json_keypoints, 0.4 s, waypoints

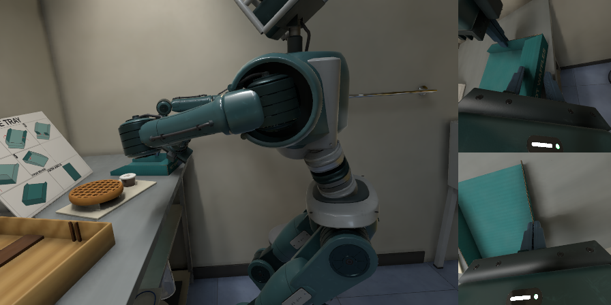R 647 -257 845, 28 4 -96, 15 -99 0, 1. L 519 -181 843, 52 -61 -60, -81 -12 -58, 40. Base. Camera -39 760 1147, 31 -91 -26, -95 -31 -6
{"right": {"points": [613.2, -262.3, 959.7, 645.6, -246.7, 844.7, 648.8, -267.4, 844.7]}, "left": {"points": [456.4, -107.4, 914.3, 494.3, -184.4, 825.3, 543.0, -177.1, 860.0]}, "base": [0.0, 0.0, 0.000]}

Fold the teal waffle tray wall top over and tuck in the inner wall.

{"right": {"points": [613.8, -262.5, 959.8, 645.7, -247.0, 844.7, 649.1, -267.3, 844.8]}, "left": {"points": [460.8, -106.1, 923.6, 490.2, -184.0, 832.0, 541.7, -176.4, 861.8]}, "base": [0.1, 0.0, 0.000]}
